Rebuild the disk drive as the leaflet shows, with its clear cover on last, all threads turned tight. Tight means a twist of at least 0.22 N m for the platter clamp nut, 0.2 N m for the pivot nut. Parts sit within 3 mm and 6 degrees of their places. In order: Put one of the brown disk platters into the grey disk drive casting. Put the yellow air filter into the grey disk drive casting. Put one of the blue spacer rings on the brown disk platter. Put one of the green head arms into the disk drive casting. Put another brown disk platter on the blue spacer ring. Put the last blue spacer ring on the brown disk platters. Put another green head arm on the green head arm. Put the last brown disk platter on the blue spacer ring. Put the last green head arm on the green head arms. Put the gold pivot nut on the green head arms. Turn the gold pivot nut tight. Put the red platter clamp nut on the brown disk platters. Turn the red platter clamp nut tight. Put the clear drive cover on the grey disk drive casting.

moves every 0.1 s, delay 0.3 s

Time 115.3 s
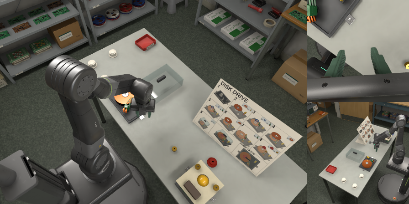C558 R497748378500600500600500498048e453618342

R543527464499485499500
R541528465499488499500
R538526468499492499500
R529520475
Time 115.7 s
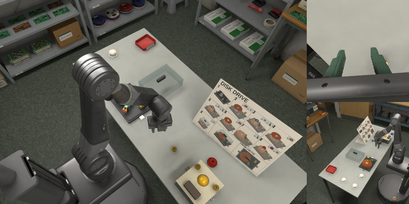C558 R516758362499600501598500522048e471623346

R519513483
R509506492
hold
R499500500500500500500
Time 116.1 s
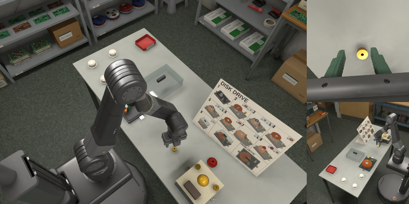C558 R531768349500600500595500531048e486629346

hold
hold
hold
hold
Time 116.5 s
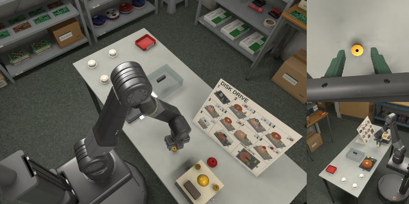C558 R532769348500600500595500531048e487630346

hold
R498499500
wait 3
R499506499
R499513499
R499515499
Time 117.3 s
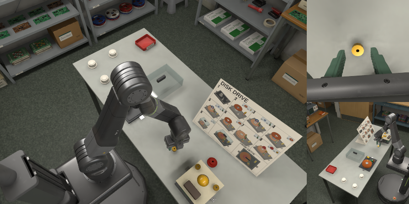C558 R532769348500600500595500531048e487630346

R499512499
R499507499
hold
R499499500500500499500
